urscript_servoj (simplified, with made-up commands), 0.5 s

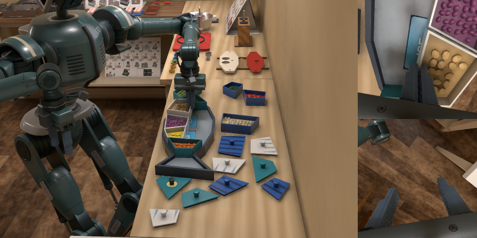R joints 82 83 -70 132 -82 99 -29, 314 -320 181, 0 0 -100, 98 -18 0, 61. L joints 71 67 -80 126 -100 88 -5, 357 262 76, 0 0 -100, -89 -45 0, 2. Torso joints 363. Base. Camera 1282 -1077 847, -53 72 -45, 82 57 -4
right: servoj([1.4344, 1.4421, -1.2239, 2.3060, -1.4393, 1.7358, -0.5146])
right: rq_move(114)
left: servoj([1.2378, 1.1699, -1.3889, 2.1948, -1.7450, 1.5443, -0.0839])
left: rq_move(249)
set_torso([0.363])
set_base([0.000, 0.000, 0.0000])

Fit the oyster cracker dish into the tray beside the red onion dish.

left: servoj([1.2107, 1.1665, -1.4034, 2.1900, -1.7752, 1.5189, -0.0823])
left: rq_move(255)
set_base([0.000, 0.000, -0.0002])
